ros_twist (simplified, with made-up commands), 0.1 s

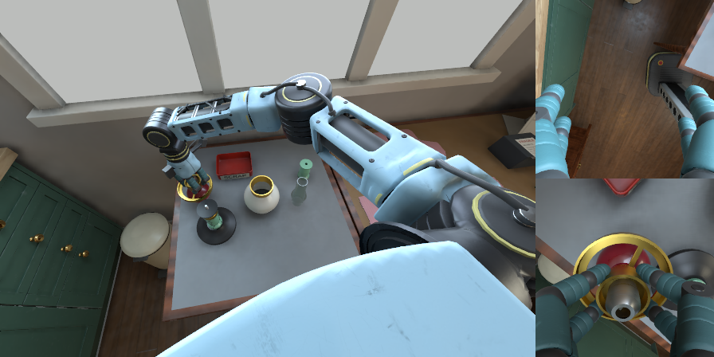R 521 7 98, 0 0 -100, -89 -46 0, 23, tips 19 -21 130, 19 18 131, -19 20 130, -19 -23 130. L 299 458 461, 0 0 -100, 0 -100 0, 112, tips 19 66 131, 19 -66 131, -19 -66 131, -19 66 131. Base. Head -28 56. Camera 116 -31 627, 49 -27 -83, -47 -88 0

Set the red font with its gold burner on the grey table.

right_twist: {linear: {x: 0.001, y: -0.002, z: -0.038}, angular: {x: 0.00, y: 0.00, z: 0.00}}
right_gripper: {position: 0.008}
right_thumb: {thumb_x: 0.000, thumb_y: 0.000, thumb_z: 0.000}
right_index: {index_x: 0.000, index_y: 0.000, index_z: 0.000}
right_middle: {middle_x: 0.000, middle_y: -0.013, middle_z: -0.002}
right_ring: {ring_x: 0.000, ring_y: 0.000, ring_z: 0.000}
left_twist: {linear: {x: 0.000, y: 0.000, z: 0.000}, angular: {x: 0.00, y: 0.00, z: 0.00}}
left_gripper: {position: 0.112}
left_thumb: {thumb_x: 0.000, thumb_y: 0.000, thumb_z: 0.000}
left_index: {index_x: 0.000, index_y: 0.000, index_z: 0.000}
left_middle: {middle_x: 0.000, middle_y: 0.000, middle_z: 0.000}
left_ring: {ring_x: 0.000, ring_y: 0.000, ring_z: 0.000}
cmd_vel: {linear: {x: 0.000, y: 0.000}, angular: {z: 0.00}}
head: {pan: 0.00, tilt: 0.00}
